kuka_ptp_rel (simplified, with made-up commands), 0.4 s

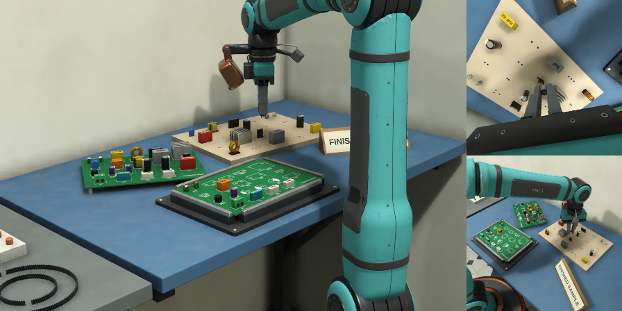R joints 30 -3 110 0 72 -73, 541 -282 89, 0 0 -100, -68 74 0, 12. Base. Camera -585 1161 601, 61 -72 -33, -77 -64 -1

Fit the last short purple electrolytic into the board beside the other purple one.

PTP_REL {A1 -4.30, A2 -6.27, A3 5.89, A4 -0.38, A5 0.46, A6 30.37}
GRIP(8.1)
